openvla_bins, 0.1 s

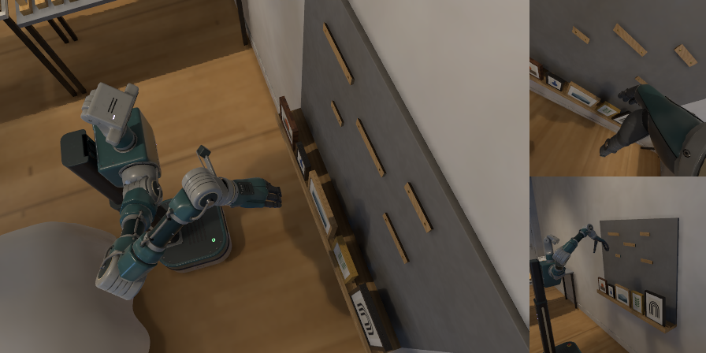R -28 59 1043, 6 38 92, 96 -27 4, 96, tips 15 -12 123, 21 106 124, 4 106 125, -13 107 122, -28 104 102. Base. Camera 2326, -7 -38 -92

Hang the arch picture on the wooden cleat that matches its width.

128 128 128 128 128 128 255 128 128 128 128 128 128 128 128 128 128 128 128 128 128 128 133 111 125
